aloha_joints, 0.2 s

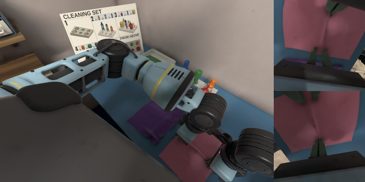R joints 112 37 -103 123 74 -78 12, 389 -131 -6, 1 0 -100, 97 -23 1, 2. L joints 108 11 -96 102 77 -84 -12, 418 -17 0, 0 0 -100, -97 23 0, 18. Torso joints 367. Base. Head 36 52. Camera 189 44 481, 50 36 -79, 59 -81 0
[1.890, 0.201, -1.682, 1.772, 1.341, -1.462, -0.207, 0.16, 1.954, 0.649, -1.806, 2.154, 1.287, -1.368, 0.206, 0.02, 0.367, 0.000, 0.000, 0.000, 0.629, 0.908]

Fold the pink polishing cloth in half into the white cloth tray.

[1.892, 0.203, -1.680, 1.773, 1.344, -1.464, -0.209, 0.25, 1.953, 0.648, -1.807, 2.152, 1.286, -1.367, 0.205, 0.00, 0.367, 0.000, 0.000, 0.000, 0.627, 0.908]
